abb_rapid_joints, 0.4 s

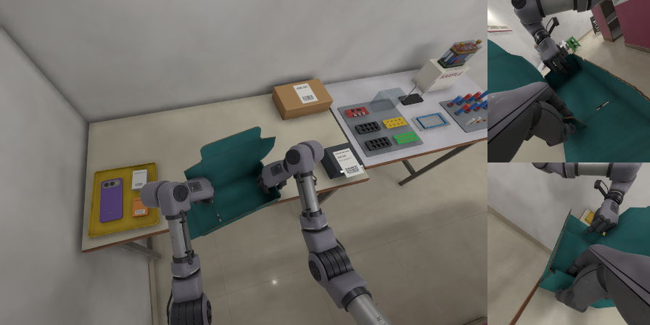R joints 50 -5 67 32 -111 -73, 615 -141 858, 0 -7 -100, 0 100 -7, 17, tips 22 31 124, 22 60 126, 5 65 125, -13 66 117, -28 42 57. L joints 43 -6 76 37 -101 -61, 623 102 859, 7 -10 -99, -21 97 -11, 0, tips 13 -40 123, 21 -49 125, 5 -46 62, -12 -43 56, -28 -40 50. Torso joints 355. Base. Camera 342 78 1634, 45 -16 -88, -24 -97 5
T_ROB_R: MoveAbsJ [50.0,-4.8,66.7,32.2,-111.2,-73.1], vmax, fine, tool0;
T_ROB_R: g_MoveTo 17.2;
T_ROB_R: Set_thumb [22.4,30.5,124.2];
T_ROB_R: Set_index [21.6,60.1,125.7];
T_ROB_R: Set_middle [5.0,65.4,124.7];
T_ROB_R: Set_ring [-12.6,66.0,116.7];
T_ROB_R: Set_little [-27.9,41.7,57.2];
T_ROB_L: MoveAbsJ [43.5,-5.7,76.5,37.2,-101.1,-61.3], vmax, fine, tool0;
T_ROB_L: g_MoveTo 0.0;
T_ROB_L: Set_thumb [13.2,-39.7,123.0];
T_ROB_L: Set_index [20.6,-49.0,125.1];
T_ROB_L: Set_middle [5.0,-45.6,61.9];
T_ROB_L: Set_ring [-11.8,-43.4,55.5];
T_ROB_L: Set_little [-27.7,-39.8,50.4];
Set_torso [355.3];
Set_base [0.0,0.0,0.0];

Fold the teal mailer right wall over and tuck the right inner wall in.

T_ROB_R: MoveAbsJ [49.8,-4.9,66.9,32.2,-111.3,-73.0], vmax, fine, tool0;
T_ROB_R: g_MoveTo 0.0;
T_ROB_R: Set_thumb [27.0,65.7,108.7];
T_ROB_R: Set_index [20.6,47.4,120.7];
T_ROB_R: Set_middle [5.0,47.9,116.7];
T_ROB_R: Set_ring [-11.2,50.5,113.4];
T_ROB_R: Set_little [-28.0,41.6,57.3];
T_ROB_L: MoveAbsJ [43.3,-5.5,75.7,37.5,-100.9,-61.4], vmax, fine, tool0;
T_ROB_L: g_MoveTo 0.5;
T_ROB_L: Set_thumb [22.9,-74.3,103.1];
T_ROB_L: Set_index [18.6,-18.5,106.2];
T_ROB_L: Set_middle [5.0,-44.7,62.9];
T_ROB_L: Set_ring [-11.6,-43.5,55.5];
T_ROB_L: Set_little [-27.5,-39.9,50.3];
Set_base [0.1,0.0,0.0];
